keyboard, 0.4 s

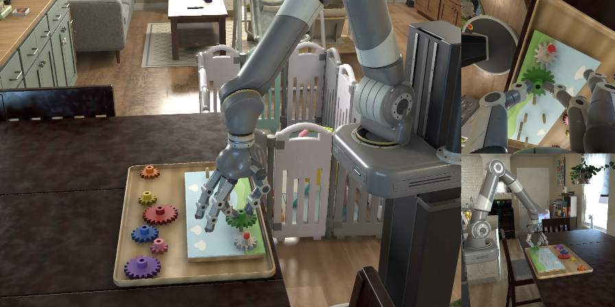R 17 758 1204, 0 100 0, -91 0 -42, 17, tips 0 -21 175, 30 95 176, 0 18 177, -30 95 176. Base. Camera 845, 0 45 89, 100 1 0

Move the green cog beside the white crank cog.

> f9 x15
